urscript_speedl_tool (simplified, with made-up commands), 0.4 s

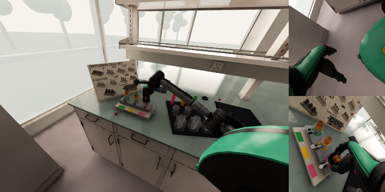R 34 378 551, 0 100 -1, -23 1 97, 45, tips 15 16 125, 24 75 125, 6 76 125, -10 40 59, -21 40 53. L -312 924 -182, -7 98 -20, 47 -14 -87, 96, tips 15 12 123, 21 -106 124, 4 -106 125, -13 -107 122, -28 -104 102. Base. Head -32 28. Camera 1342, 3 54 84, 100 -5 0

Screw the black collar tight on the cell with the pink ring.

right: speedl(in_tool([-0.003, 0.001, 0.000, -0.01, 0.01, 1.76]), a=5)
right: rq_move(176)
right: set_thumb([-0.001, -0.002, 0.001])
right: set_index([0.001, 0.003, 0.000])
right: set_middle([0.000, 0.000, 0.000])
right: set_ring([0.000, 0.002, -0.003])
right: set_little([-0.001, 0.004, -0.006])
left: speedl(in_tool([0.000, 0.000, 0.000, 0.00, 0.00, 0.00]), a=5)
left: rq_move(0)
left: set_thumb([0.000, 0.000, 0.000])
left: set_index([0.000, 0.000, 0.000])
left: set_middle([0.000, 0.000, 0.000])
left: set_ring([0.000, 0.000, 0.000])
left: set_little([0.000, 0.000, 0.000])
set_base([0.000, 0.000, 0.000])
set_head([0.00, 0.00])
